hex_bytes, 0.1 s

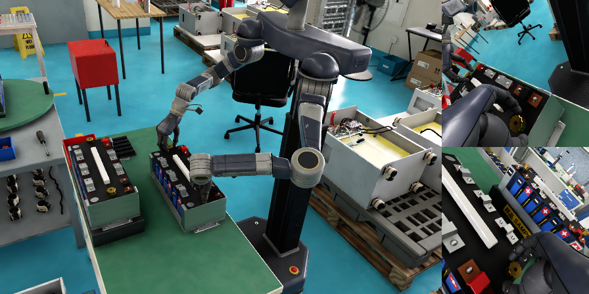R -167 827 1238, 1 100 -1, -63 -1 -78, 33, tips 15 23 124, 24 71 126, 7 71 126, -10 41 64, -22 40 57. L -10 828 940, 0 100 -1, 2 -1 -100, 33, tips 15 -22 124, 24 -70 125, 7 -71 126, -10 -40 65, -22 -39 58. Base. Camera 962, 3 55 83, 100 -6 0

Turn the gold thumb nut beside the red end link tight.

7FB8007FC8028045DAA8B8008008008008008008008008008008008007FE7FF8118008008007FD8065D6A85800800800800800800800800800800800800800800800800800800
